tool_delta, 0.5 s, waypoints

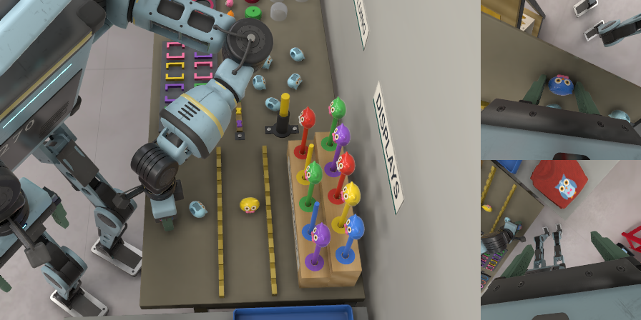R -301 809 341, 0 100 0, -56 0 -83, 110. L -160 1189 592, 0 100 0, -23 0 97, 55. Camera 1206, 0 85 53, 100 0 0

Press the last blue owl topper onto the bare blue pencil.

R500500500500500500500 L500500500500500500484
